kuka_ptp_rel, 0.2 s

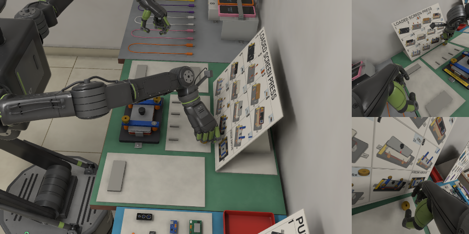R joints 102 1 -121 49 -98 77 -84, 665 -92 31, 0 0 -100, 70 -72 0, 22, tips 16 21 107, 17 73 108, 6 43 74, -10 40 66, -21 39 60. L joints 93 78 -74 108 99 -67 26, 465 304 154, -6 -32 -94, -98 19 0, 22, tips 16 -21 107, 17 -73 108, 6 -44 74, -10 -40 66, -21 -39 59. Torso joints 295. Base. Camera 607 -860 934, -3 69 -73, 100 6 1

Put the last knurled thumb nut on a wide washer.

R: PTP_REL {A1 0.04, A2 0.23, A3 -0.03, A4 0.19, A5 -0.04, A6 -0.08, A7 -0.01}
R: GRIP(22.4)
L: GRIP(22.3)
